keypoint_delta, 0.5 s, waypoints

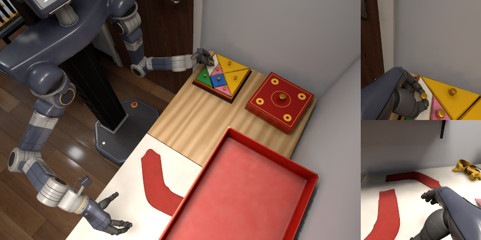R -239 876 78, 50 82 27, 47 0 -88, 96, tips 15 -12 123, 21 106 124, 4 106 125, -13 107 122, -28 104 102. L 128 972 803, 74 67 -3, -3 0 -100, 2, tips 16 -34 124, 16 -59 126, 7 -44 68, -10 -42 60, -22 -40 54. Base. Camera 1806, -3 90 44, 100 4 0

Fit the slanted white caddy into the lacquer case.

R500501500500499499500498499 L500499501499501494500501503t500502500i499498500m500500501r500500500l501500501 B500500500
